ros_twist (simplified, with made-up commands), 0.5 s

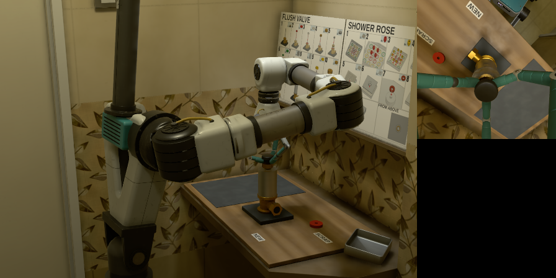R 483 59 159, 0 0 -100, -5 100 0, 21, tips 0 -19 167, 14 8 168, -14 8 167. Camera -503 -1278 727, 49 83 -27, 86 -51 -2

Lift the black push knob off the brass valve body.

twist: {linear: {x: -0.001, y: -0.001, z: 0.013}, angular: {x: 0.00, y: 0.00, z: 0.00}}
gripper: {position: 0.004}
thumb: {thumb_x: 0.000, thumb_y: -0.005, thumb_z: 0.003}
index: {index_x: 0.002, index_y: 0.003, index_z: 0.001}
middle: {middle_x: -0.002, middle_y: 0.004, middle_z: 0.003}
